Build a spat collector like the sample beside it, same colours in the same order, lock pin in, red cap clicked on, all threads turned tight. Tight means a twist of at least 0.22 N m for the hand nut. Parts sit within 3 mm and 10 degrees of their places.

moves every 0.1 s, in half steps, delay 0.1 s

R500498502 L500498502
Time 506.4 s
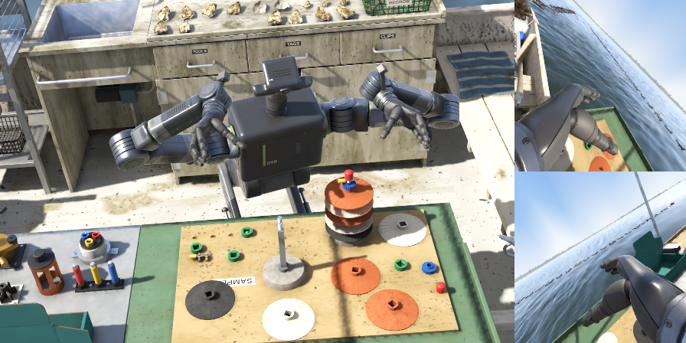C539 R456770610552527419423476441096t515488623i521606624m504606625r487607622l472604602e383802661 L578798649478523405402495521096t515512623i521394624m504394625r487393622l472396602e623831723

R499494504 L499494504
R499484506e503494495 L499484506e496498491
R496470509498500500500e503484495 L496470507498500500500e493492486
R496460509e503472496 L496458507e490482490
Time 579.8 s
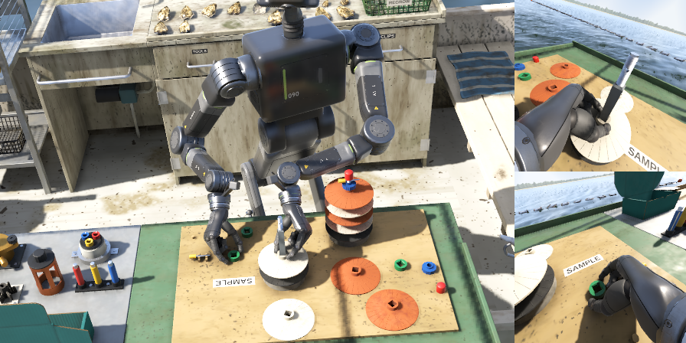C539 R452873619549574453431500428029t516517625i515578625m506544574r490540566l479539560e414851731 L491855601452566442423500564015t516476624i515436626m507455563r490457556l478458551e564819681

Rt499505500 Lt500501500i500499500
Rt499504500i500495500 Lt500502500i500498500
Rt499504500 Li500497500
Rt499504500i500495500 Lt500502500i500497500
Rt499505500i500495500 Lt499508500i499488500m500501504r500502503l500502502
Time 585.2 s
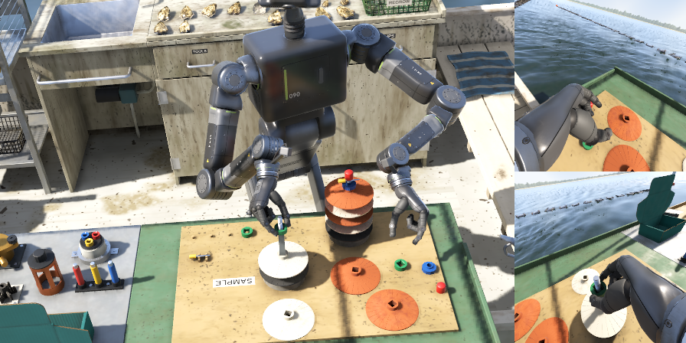C539 R489831600546574451428499431016t517525624i515569626m506544567r490541559l479541554e439850673 L572841597462567436414499551030t515484625i515422626m507456574r490460566l479461560e618811702

R501574504e472518546
R501580504t500505499
R499572504t500506499i501493499m500500499
R499554504t499507499i501491499r500501499l500500499
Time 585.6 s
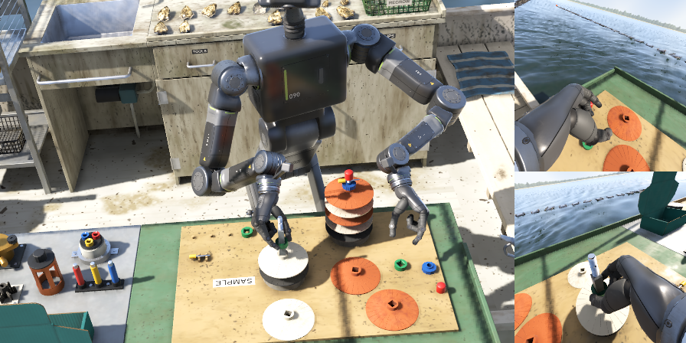C539 R489845600546574451428499431015t517526624i515569625m506544567r490541559l479541554e435854681 L572841596462567436414499551030t515484625i515422626m507456574r490460566l479461560e618811702

R499536504t499508498i501490498m500501498r500501498
Rt499509498i501489497m500501498l500501498
R500504502t500510498i502488497m500501498r500501498
Rm500500498
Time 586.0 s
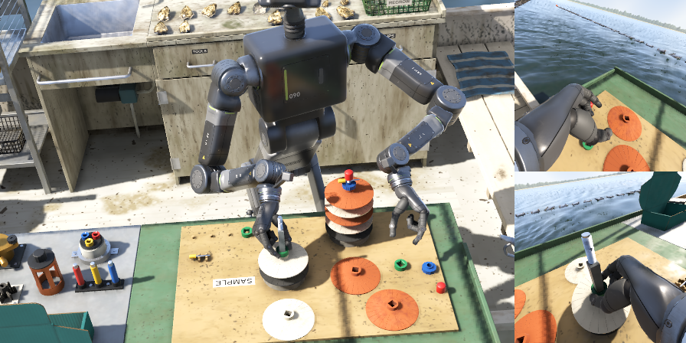C539 R489851600546574451428499431015t517526624i515568625m507545565r490542558l479541552e433856687 L572841596462567436414499551030t515484625i515422626m507456574r490460566l479461560e618811702

Rr499501498l500500499
Rm500500499
Rt499505499i500494499r500500499 L501506506
Rt499500500i499500500m500500501r501500501l500500501 L505518515502502498500
Rt500499500i500501500 L512538532504504497500
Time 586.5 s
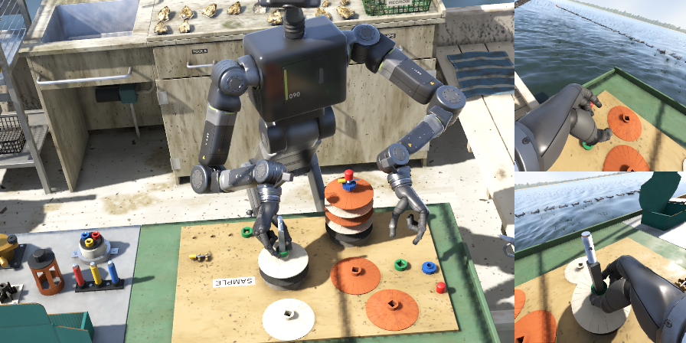C539 R489851600546574451428499431015t517526624i516568625m507545563r490543556l478542551e433856687 L572842597462567436414499551030t515484625i515422626m507456574r490460566l479461560e618811702

Rt500498500i500502500r500500501 L521558547506506497500
R494492509t500498500i500502500 L524576553506506497500e524522544
R485484519t500497500i500502500 L519584549505506495500e518524541
R482476534t500496500i500503500 L511574537e507524529
